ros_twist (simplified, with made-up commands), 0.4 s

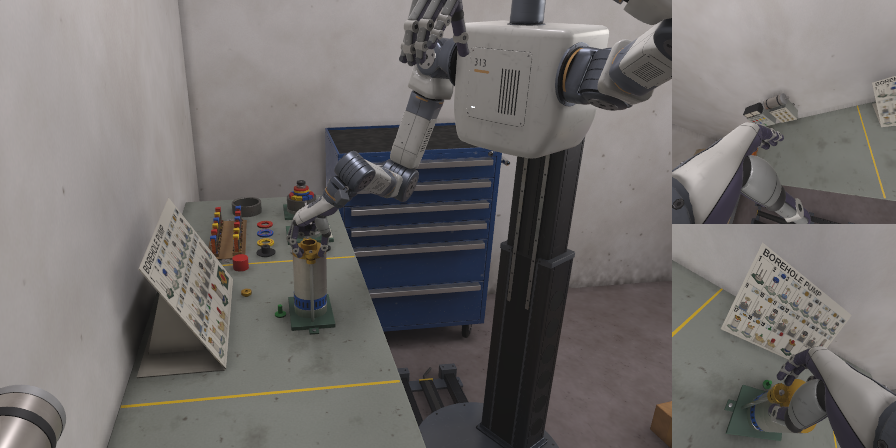R 488 -216 1006, 0 1 -100, 72 -70 0, 34, tips 15 22 125, 24 72 126, 6 71 125, -10 40 65, -22 40 56. L 531 192 1496, 0 0 -100, -100 0 0, 96, tips 15 12 123, 21 -106 124, 4 -106 125, -13 -107 122, -28 -104 102. Base. Camera 1175 795 1589, -56 -74 -39, -80 61 -1

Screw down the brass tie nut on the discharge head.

right_twist: {linear: {x: 0.001, y: -0.002, z: -0.003}, angular: {x: -0.01, y: 0.01, z: 1.93}}
right_gripper: {position: 0.034}
right_thumb: {thumb_x: 0.000, thumb_y: 0.000, thumb_z: 0.000}
right_index: {index_x: 0.000, index_y: 0.000, index_z: 0.000}
right_middle: {middle_x: 0.000, middle_y: 0.000, middle_z: 0.000}
right_ring: {ring_x: 0.000, ring_y: 0.000, ring_z: 0.004}
right_little: {little_x: 0.002, little_y: -0.003, little_z: 0.004}
left_twist: {linear: {x: 0.000, y: 0.000, z: 0.000}, angular: {x: 0.00, y: 0.00, z: 0.00}}
left_gripper: {position: 0.096}
left_thumb: {thumb_x: 0.000, thumb_y: 0.000, thumb_z: 0.000}
left_index: {index_x: 0.000, index_y: 0.000, index_z: 0.000}
left_middle: {middle_x: 0.000, middle_y: 0.000, middle_z: 0.000}
left_ring: {ring_x: 0.000, ring_y: 0.000, ring_z: 0.000}
left_little: {little_x: 0.000, little_y: 0.000, little_z: 0.000}
cmd_vel: {linear: {x: 0.000, y: 0.000}, angular: {z: 0.000}}
